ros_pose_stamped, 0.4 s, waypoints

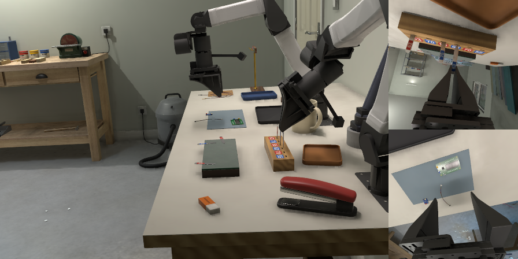R 398 -296 916, -5 3 -100, 6 100 2, 75. L 239 93 888, 79 1 -61, -2 100 0, 8. Camera 392 1105 1184, 7 -96 -27, -100 -6 -7
right_pose: {position: {x: 0.3984, y: -0.2957, z: 0.9162}, orientation: {x: -0.031, y: -0.999, z: -0.012, w: 0.025}}
right_gripper: {position: 0.0750}
left_pose: {position: {x: 0.2390, y: 0.0928, z: 0.8880}, orientation: {x: -0.009, y: 0.896, z: 0.002, w: 0.443}}
left_gripper: {position: 0.0078}

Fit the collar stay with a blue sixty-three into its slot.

right_pose: {position: {x: 0.3984, y: -0.2956, z: 0.9161}, orientation: {x: -0.031, y: -0.999, z: -0.012, w: 0.025}}
left_pose: {position: {x: 0.2428, y: 0.0927, z: 0.8810}, orientation: {x: -0.009, y: 0.897, z: 0.001, w: 0.442}}
left_gripper: {position: 0.0000}
